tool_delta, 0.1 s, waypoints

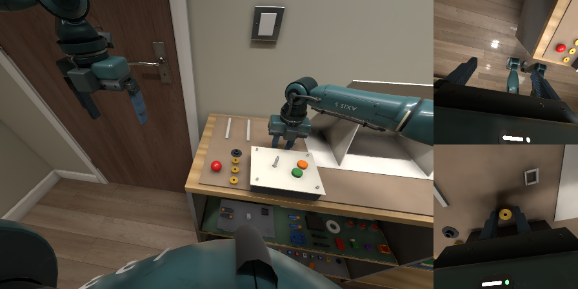R 216 412 405, 0 100 -1, 99 0 -15, 33. L -226 219 324, 0 100 0, 99 0 -16, 110. Base. Camera 436, 0 69 72, 100 0 0

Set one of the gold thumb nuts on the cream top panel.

R500500500500500500487 B500500500
